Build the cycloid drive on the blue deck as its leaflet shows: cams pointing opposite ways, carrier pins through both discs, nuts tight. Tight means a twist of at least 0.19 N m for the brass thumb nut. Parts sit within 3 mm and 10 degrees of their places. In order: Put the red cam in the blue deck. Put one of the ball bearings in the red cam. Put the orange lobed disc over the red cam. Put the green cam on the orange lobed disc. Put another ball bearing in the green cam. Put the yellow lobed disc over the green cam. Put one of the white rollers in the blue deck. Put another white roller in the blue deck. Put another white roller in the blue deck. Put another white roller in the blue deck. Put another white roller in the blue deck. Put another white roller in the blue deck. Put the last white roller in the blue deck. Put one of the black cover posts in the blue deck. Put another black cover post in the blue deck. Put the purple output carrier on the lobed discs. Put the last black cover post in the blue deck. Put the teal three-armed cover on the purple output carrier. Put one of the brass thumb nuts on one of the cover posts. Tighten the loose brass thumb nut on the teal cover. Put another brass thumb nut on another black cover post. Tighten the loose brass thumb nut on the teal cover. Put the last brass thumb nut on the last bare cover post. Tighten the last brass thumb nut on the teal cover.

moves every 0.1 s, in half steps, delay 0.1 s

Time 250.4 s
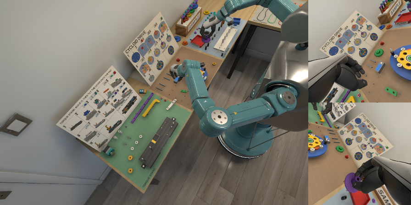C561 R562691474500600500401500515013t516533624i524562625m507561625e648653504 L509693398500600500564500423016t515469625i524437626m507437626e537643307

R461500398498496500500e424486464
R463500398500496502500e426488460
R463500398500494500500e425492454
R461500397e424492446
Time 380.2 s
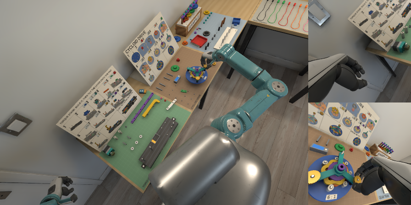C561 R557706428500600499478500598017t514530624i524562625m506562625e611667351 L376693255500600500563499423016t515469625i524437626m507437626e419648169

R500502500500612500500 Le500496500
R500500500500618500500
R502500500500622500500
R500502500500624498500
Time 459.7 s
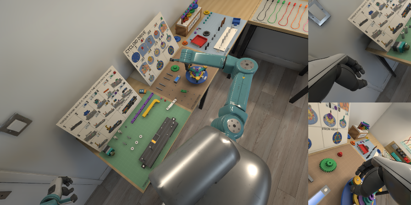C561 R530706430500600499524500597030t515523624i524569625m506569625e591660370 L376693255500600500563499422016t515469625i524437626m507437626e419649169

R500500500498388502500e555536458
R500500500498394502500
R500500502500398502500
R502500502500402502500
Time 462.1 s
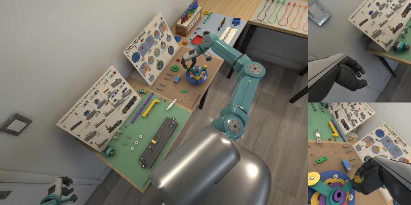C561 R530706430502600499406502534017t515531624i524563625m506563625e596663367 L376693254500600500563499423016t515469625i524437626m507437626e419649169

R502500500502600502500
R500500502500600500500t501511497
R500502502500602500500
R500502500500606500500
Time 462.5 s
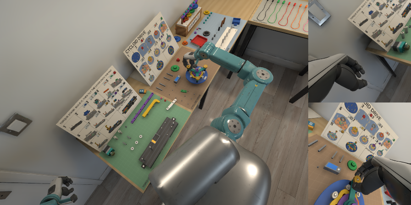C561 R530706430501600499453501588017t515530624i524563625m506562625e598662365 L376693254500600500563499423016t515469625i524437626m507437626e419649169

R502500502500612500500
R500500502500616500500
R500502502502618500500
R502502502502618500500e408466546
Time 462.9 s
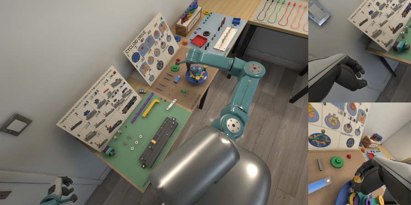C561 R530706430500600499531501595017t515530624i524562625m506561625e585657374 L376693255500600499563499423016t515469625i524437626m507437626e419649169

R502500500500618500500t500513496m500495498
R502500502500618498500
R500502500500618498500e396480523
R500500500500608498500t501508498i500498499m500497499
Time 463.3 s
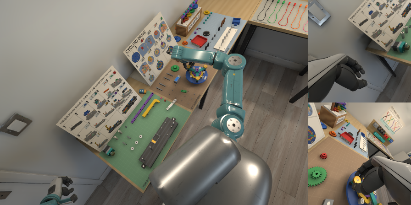C561 R530706430500600499592501539017t514529624i523561625m506561625e564652381 L376693254500600499563499423016t515469625i524437626m507437626e419649169

R500500500500584500500t501501500i500501500m500499500
R502500500500544500500t501499500m500501500
R502500500500492500500t501498500i500502500e506492499
R500500500500446500500t501498500i500502500m500502500
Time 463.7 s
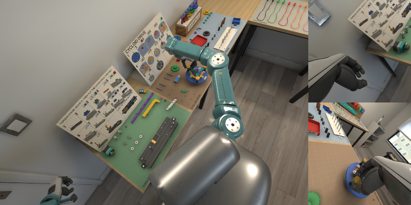C561 R530706430500600500600500492020t514527624i524563625m506562625e556651381 L376693255500600499563499423016t515469625i524437626m507437626e419649169

R500500500500410500500t501498500i500503500m500503500
R500500500500390500500t500497500i500503500m500504500
R500500500500382500500
R500500500500382502500t500499500i500502501m500503500
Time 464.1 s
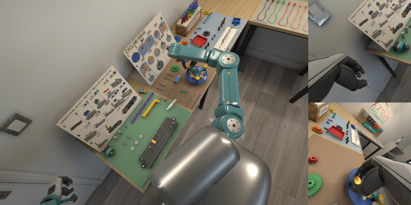C561 R530706430500600499583500555026t515525624i524566625m506566625e574653378 L376693255500600500563499422016t515469625i524437626m507437626e419649169

R500500500500384502500i500502501m500503500
R500500500500384502500i500502500
R500500500500384500500e582540450
R502500500500386500500i500501500
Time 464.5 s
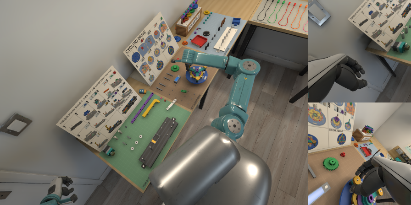C561 R530706430501600500513500599029t515524624i524568625m506569625e593661369 L376693255500600500563499423016t515469625i524437626m507437626e419649169

R500502500498390502500
R500500502498396502500
R500500502498400502500
R500498502500402502500
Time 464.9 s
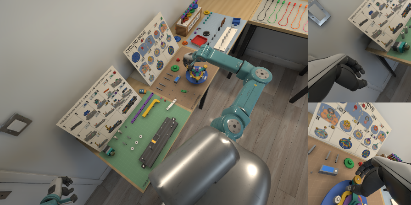C561 R530707430501600500439501579030t515524624i524569625m506569625e599663364 L376693255500600500563499423016t515469625i524437626m507437626e419649169

R500498502500402502500
R500500502500400502500
R500500502500394500500
R500500502500388500500
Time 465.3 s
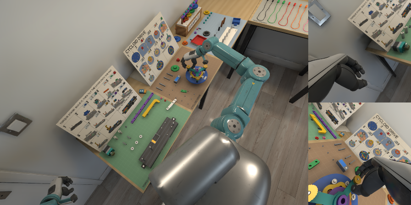C561 R530707430501600500402501520030t515524624i524569625m506569625e591660371 L376693255500600500563499423016t515469625i524437626m507437626e419649169

R498498500500394500500t500505500i500495500m500495500e391460554
R496498499500416500500
R498498500500444500500t500505500i500495500m500495500
R500502498500472500500t500504500i500495500m500495500
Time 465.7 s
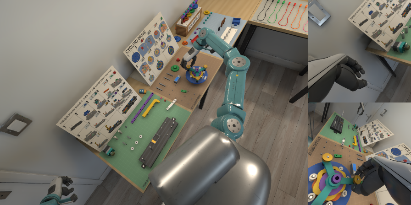C561 R530706430500600501411500454022t515528624i524565625m506565625e571654379 L376693255500600499563499423016t515469625i524437626m507437626e419649169

Rt500504500i500495500m500495500
R500500500500500498500t500501500i500499500m501500500
Rt501505499i499498499m500498499
Rt501510497i499496498m500496498
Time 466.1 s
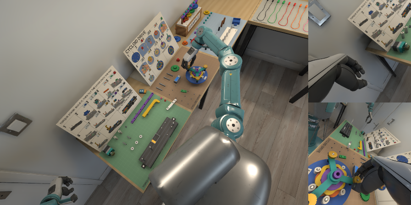C561 R530706430500600500415500448019t515529625i524563626m507563626e569654380 L376693255500600499563499423016t515469625i524437626m507437626e419649169

R502500500500502500500t501513496i499494498m499494497
R502500500500522500500
R500500500500546500500t501513496i499493498m500493497
R502500500500578500500
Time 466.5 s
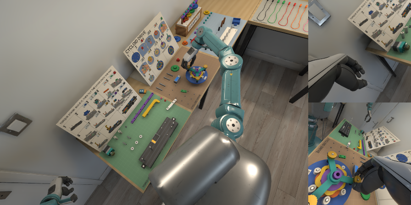C561 R530706430500600500410500457017t515531624i524563625m506563625e576655378 L375693255500600499563499423016t515469625i524437626m507437626e419649169

R502500500500602500500m500493498
R502500500500608500500i499493498e597542444
R500500500500606502500
R500500502502602502500e551528460
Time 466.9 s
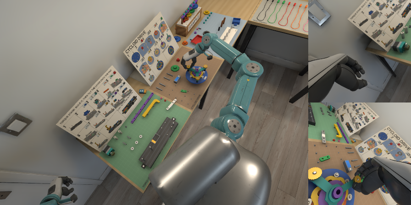C561 R530706430501600500403501525017t514531624i524563625m506563625e595662368 L376693254500600500563499423016t515469625i524437626m507437626e419649169

R502500500502600502500
R500500500500600502500
R500500502498602500500e494498503
R500500502500602500500
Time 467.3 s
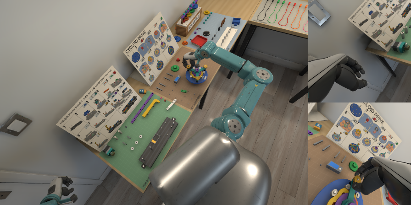C561 R530706430501600500445501583017t515531624i524562625m506563625e599663365 L376693255500600500563499423016t515469625i524437626m507437626e419649169

R500500502500608500500
R502500502500614500500
R500500502500618500500
R500500502502620500500
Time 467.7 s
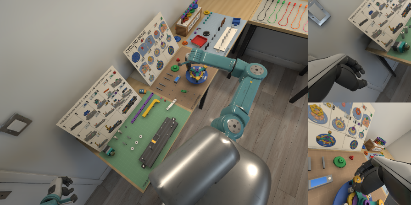C561 R530706430500600499520501598017t515530624i524562625m506562625e588658372 L376693255500600499563499423016t515469625i524437626m507437626e419649169

R502500502502620498500e399464545
R502500502500618498500
R502500502500618500500
R502500500500616500500t502511497i499496499m500496498
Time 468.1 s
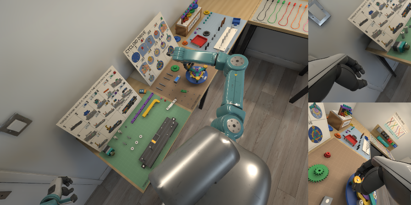C561 R530706430500600500587500549017t514529624i524561625m506561625e567652380 L375693255500600499563499423016t515469625i524437626m507437626e419649169

R500500500500596500500t501504499i500499499m500498499
R500500500500570500500t501500500i500501500m500501500e440492505
R502500500500520500500t500499500i500502500m500501500
R500500500500468500500t501499500i500502500m500502500
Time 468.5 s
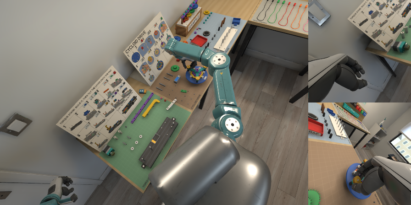C561 R530706430500600500599500490019t514528624i524562625m506562625e555651382 L376693255500600499563499423016t515469625i524437626m507437626e419649169

R502500502498424500500t501498500i500503500m500502500
R500500502498398500500t500496500i500506500m500506500
R500500500500386502500t500496500
R500500498500382502500
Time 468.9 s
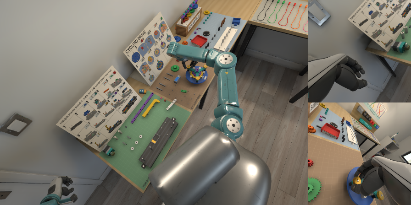C561 R530707430500600499589500546027t515524624i524567625m506567625e571653379 L376693255500600500563499423016t515469625i524437626m507437626e419649169

R500500498500382500500t501500500
R500500500500384500500t500501500
R500500500500384502500
R500500500500384502500t500501500e576540451 Le502500500
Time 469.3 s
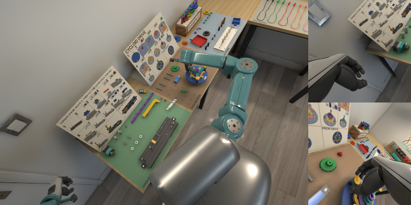C561 R530707430501600499524500597030t515524624i524569625m506569625e591659370 L376693255500600500563499423016t515469625i524437626m507437626e419649169

R500500500500388502500
R500502500498394502500
R502500502498398502500
R502498502498400502500
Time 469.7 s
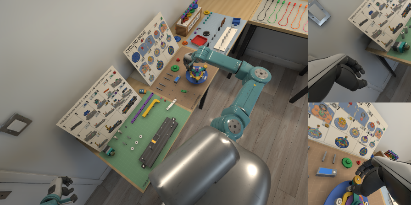C561 R530707430501600500447501585029t515524624i524569625m506569625e599664364 L376693255500600500563499423016t515469625i524437626m507437626e419649169

R501500504500402502500
R498500502500400502500
R500500502500398500500
R500500500500392500500
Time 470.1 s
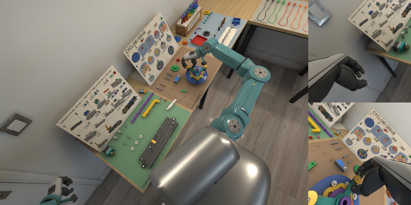C561 R530707430501600500404501529029t515524624i524569625m506569625e593661369 L376693255500600500563499423016t515469625i524437626m507437626e419649169

R498498500500388502500t500502500i500499500m500498500
R498498500500404502500t500505500i500496500m500495500e392464548
R498500500500428500500
R498498500500460500500t500505500i500496500m500495500
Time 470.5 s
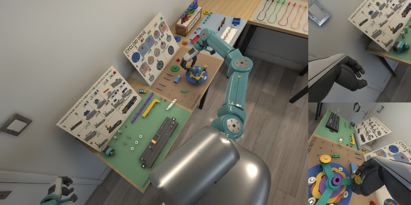C561 R530706430499600500409500459024t515527624i524567625m506566625e573654379 L376693255500600499563499423016t515469625i524437626m507437626e419648169

R498502498500484498500t500504500i500496500m500495500
Rt500499500i500496500m500501500
Ri500496501
Rt500504499i499500500m500498499
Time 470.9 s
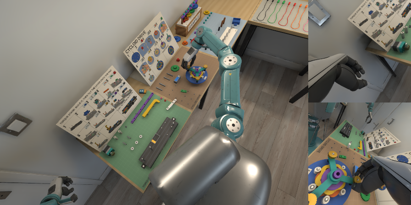C561 R530706430500600500415500448020t515528625i524563625m506564626e569654380 L376693255500600499563499423016t515469625i524437626m507437626e419649169

R502500502500512500500t501510498i499499499m500494499
R502500502500534500500
R502500502500562500500t501510498i499497499
R502500500500590500500i499495499m500494498
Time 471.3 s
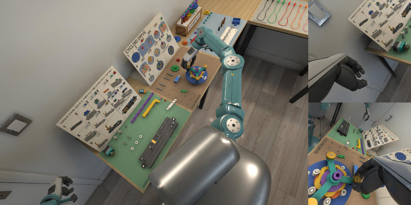C561 R530707430501600500407501462018t515530624i524563625m506563626e579655377 L376693255500600500563499423016t515469625i524437626m507437626e419649169

R502500500500608500500t501511497m500493497
R500500500500610500500t501512497i499494498m499492497e585542445
R500500500502604502500i499494498
R500500500502600502500
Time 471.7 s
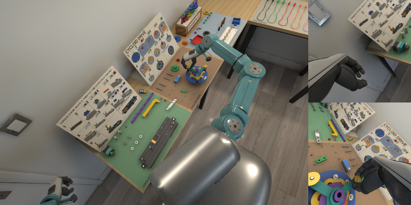C561 R530707430501600499406502535017t515531624i524563625m506563626e597663367 L376693254500600500563499423016t515469625i524437626m507437626e419649169

R502500502500600502500t501513496m500493497e521512481
R500500502500600502500
R500500502500602500500
R500500502500606500500
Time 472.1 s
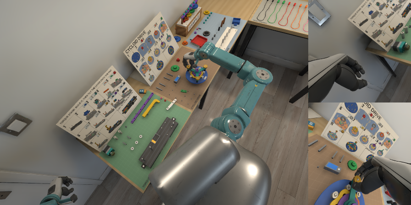C561 R530707430501600499452501588017t515531624i524563625m506562626e598663365 L376693255500600500563499423016t515469625i524437626m507437626e419649169

R500500502500612500500
R500500502502616500500
R502500502502618500500
R502500502500618500500
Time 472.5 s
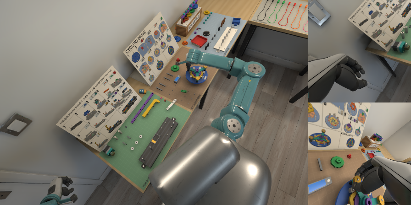C561 R530707430500600499531501595017t515530624i524563625m506562625e585657374 L376693255500600499563499423016t515469625i524437626m507437626e419649169

R502500502500618500500e399468541
R502500502500618498500
R502500502500620498500
R502500500500608498500t500508498i500498499m500497499
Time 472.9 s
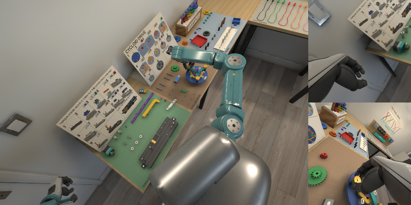C561 R530707430500600500592500539017t515530624i524562625m506562625e564652381 L375693255500600499563499423016t515469625i524437626m507437626e419649169

R502500500500584500500t501501500i500501500m500499500e428494508
R502500500500546500500t501500500m500501500
R500500500500494500500t501499500i500502500m500502500
R500502500500446500500t501499499i500503500m500503499
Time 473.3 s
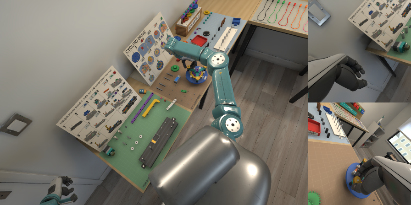C561 R530706430500600500600500492020t514527625i524562625m506563625e556652381 L376693255500600499563499423016t515469625i524437626m507437626e419649169

R502500502500410500500t501498500i500504500m500503500
R502500500500390502500t500496500i500504501m500505500e597504484
R500500498498382502500i500504501
R498502498498382500500m500503500
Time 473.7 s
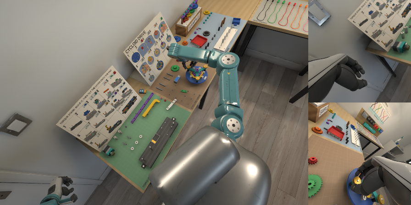C561 R530707430500600500584500555028t516524625i524567625m506567625e574653378 L376693255500600500563499422016t515469625i524437626m507437626e419648169

R498502500500382500500t499500500
R500500500500382502500t500501500
R502498500500382502500e583544448
R502498500500386502500
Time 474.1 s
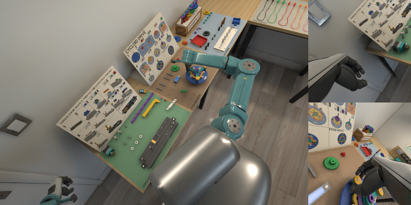C561 R530707430501600499513501599030t515524625i524569626m506569625e593661369 L376693255500600500563499423016t515469625i524437626m507437626e419649169

R498500500500392502500
R500500502500396502500
R501500504498400502500e509510491
R501498504498402502500
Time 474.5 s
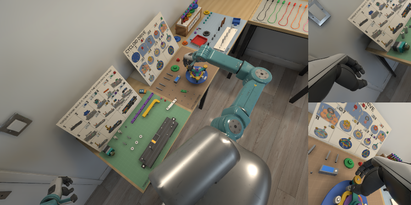C561 R530707430502600500439501579029t515524625i524569626m506569625e599665364 L376693255500600500563499423016t515469625i524437626m507437626e419649169

R500500502498402502500
R500500502500400502500
R500500502500396502500
R500500502500392500500t499500500
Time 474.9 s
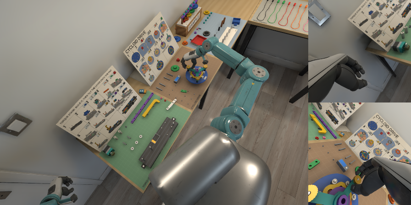C561 R530707430501600500402501520029t516525625i524569626m506569625e591660371 L376693254500600500563499423016t515469625i524437626m507437626e419649169

R498498500500396500500t499505500i500494500m500496500
R498498500500414502500t500506500m500495500
R498500498500440502500t500506500i500494500m500495500
R498502498500470500500t500505500i500498500m500495500
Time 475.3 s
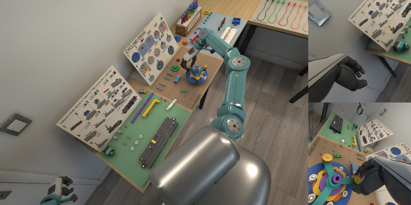C561 R530706430499600500411499455021t515529625i524565626m506565625e571654379 L375693255500600499563499423016t515469625i524437626m507437626e419649169

Rt500500499m500495500
R500500500t500503499i500497499m500499500
Rt500508498i499495499m500498499
R500500500500502498500t501512497i499494498m500497498
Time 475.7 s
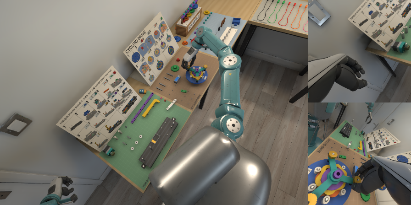C561 R530706430499600500415499448019t515529625i524563626m506563626e569654380 L376693255500600499563499423016t515469625i524437626m507437626e419649169

R502500500500520498500
R502500502502544500500i499494498m500496498
R502500502502574500500
R502500500500596500500t501511497i499493498m500494498
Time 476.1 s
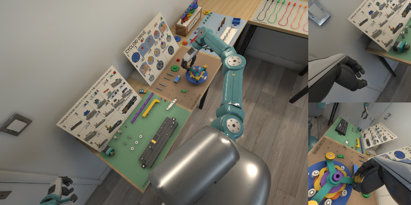C561 R530707430501600500406501467017t515531624i524563626m506563625e581656376 L376693255500600500563499423016t515469625i524437626m507437626e419649169

R500500500500606502500t501513497i499492498
R500500502500604502500
R500500502500600502500t502513496m499493497e553532458
R500500502500600502500
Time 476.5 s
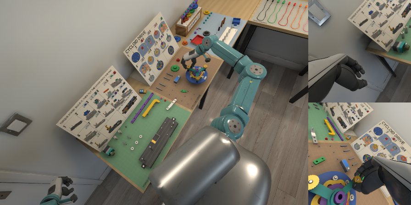C561 R530707430501600500408501539017t515531624i525562626m507563625e597663366 L376693254500600500563499423016t515469625i524437626m507437626e419649169

R500500502500600502500
R502500502500600500500
R500500502500602500500
R500500502502608500500
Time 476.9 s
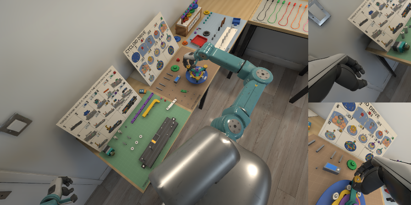C561 R530707430500600499456501590016t515531624i525562626m506563625e598662365 L376693254500600499563499423016t515469625i524437626m507437626e419649169

R500500502502614500500
R502500502500618500500
R502500502500620500500t502514496m500495498
R502500502500620498500e404466546
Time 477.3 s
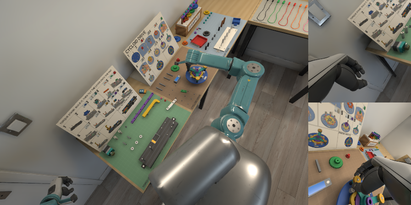C561 R530707430499600499536501593016t515530624i525562626m506562624e584657374 L376693255500600499563499423016t515469625i524437626m507437626e419649169

R502500502500618498500t502514497
R502500502500604498500t501506498i499497499m500498499
R502500500500580498500t500501500i500501500m500501500
R502500500500536500500t500500499i500502500
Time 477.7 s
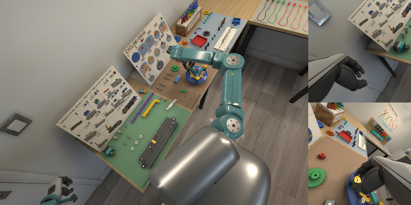C561 R530707430500600499592500540018t515529625i524561625m506562624e566653380 L375693255500600499563499423016t515469625i524437626m507437626e419649169

R500500500500486500500t500499500i500502500m500502500
R500500500500442500500t501499500i500503500m500502500
R500502500500412500500t501498500i500504500m500504500
R500502500500396500500t500496500i500506500m500505501
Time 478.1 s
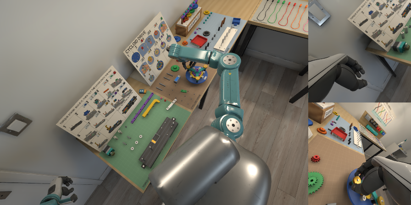C561 R530707430500600499583500555022t515526625i525564625m506564624e574654378 L376693255500600500563499422016t515469625i524437626m507437626e419649169

R500500500500392502500
R500498500500392502500t500499500
R500500500500390502500i499501500
R500500500500390500500m501501500e570534454 Le502500500
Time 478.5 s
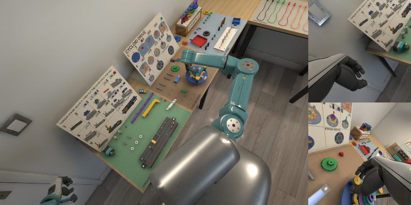C561 R530707430500600499521500598030t515524625i524569625m506568625e592659370 L376693255500600500563499422016t515469625i524437626m507437626e419649169

R500500500500390502500
R500500500500394502500
R500498500500398502500
R500498502500400502500
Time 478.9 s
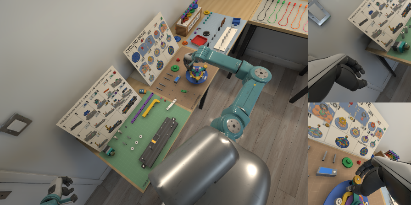C561 R530707430501600500446501584030t517524625i524569625m507569625e599663364 L376693254500600500563499423016t515469625i524437626m507437626e419649169

R503498504500402502500
R505498505500406502500t493501499
R505498507500422502500
R501498506500442502500t491499500
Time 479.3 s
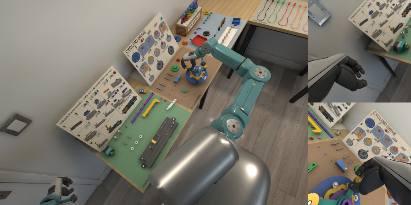C561 R530707430501600500405501532029t518525624i524569625m507569625e594661368 L376693254500600500563499423016t515469625i524437626m507437626e419649169

R498500500500470502500t498500500
Rt501500500
R500500500
hold
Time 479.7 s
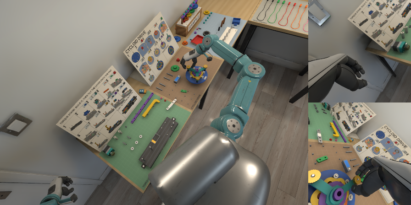C561 R530707430500600500401499513030t515525624i524569625m507569625e592660370 L376693255500600499563499423016t515469625i524437626m507437626e419649169

hold
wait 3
R500498500500500498500t500502500i500497500m500497500
Rt500504500i500495500m500495500
Ri500495500m500495500
